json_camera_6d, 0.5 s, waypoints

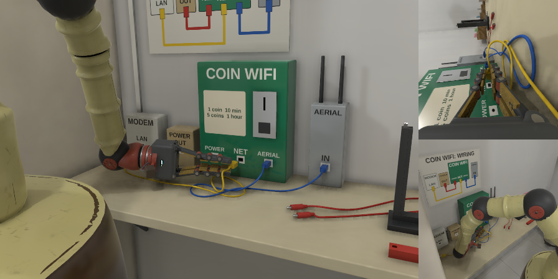R 36 63 922, 99 9 -10, -6 95 30, 12. Camera 350, -3 -97 -25
{"arm": {"position": [0.036, 0.063, 0.922], "rotation": [-0.119, 0.293, -0.949, -0.058, 0.952, 0.301], "gripper": 0.012}}

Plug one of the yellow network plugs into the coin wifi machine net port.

{"arm": {"position": [0.038, 0.062, 0.935], "rotation": [-0.122, 0.267, -0.956, -0.009, 0.963, 0.270], "gripper": 0.000}}
